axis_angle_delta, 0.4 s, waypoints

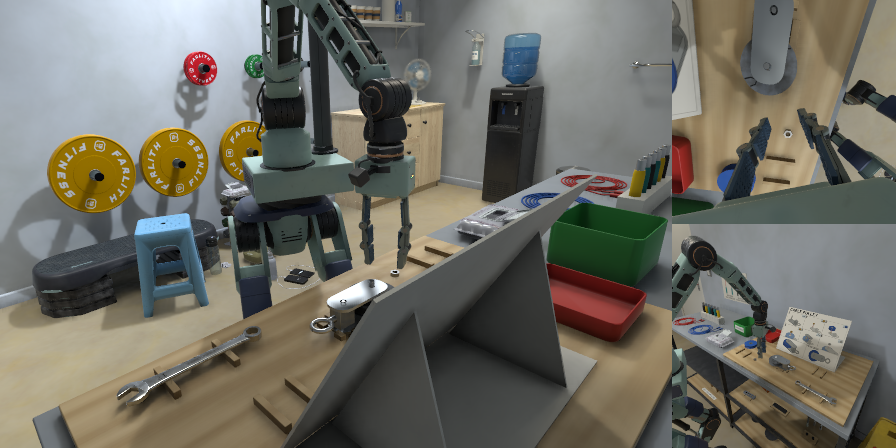R 490 74 84, 0 0 -100, -66 -75 0, 50. Base. Camera 1168 -242 424, -89 29 -35, 32 95 -4

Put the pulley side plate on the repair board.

position: 7.2 -8.0 1.7; rotation: 0.00 0.01 -1.00 22.1; gripper: 6.4
base: 0.0 0.0 0.0
